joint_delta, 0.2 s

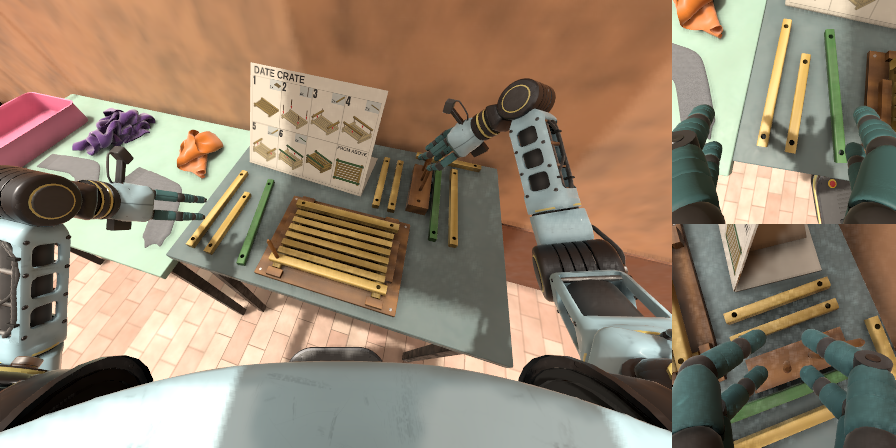R joints 44 32 -17 79 61 -92 51, 608 -253 963, 30 43 -85, 81 -59 -1, 29, tips 19 -22 131, 19 22 131, -19 23 131, -19 -23 131. L joints -10 39 27 135 51 -94 95, 432 360 986, 57 -8 -82, -15 -99 0, 112, tips 19 66 131, 19 -66 131, -19 -66 131, -19 66 131. Torso joints 705. Base. Head 0 57. Camera 123 0 1392, 54 0 -84, 0 -100 0

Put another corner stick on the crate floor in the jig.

R496501500493496509494499i500499500m500500500r500499500 Lt500500500i500500500r500500500 B500500500
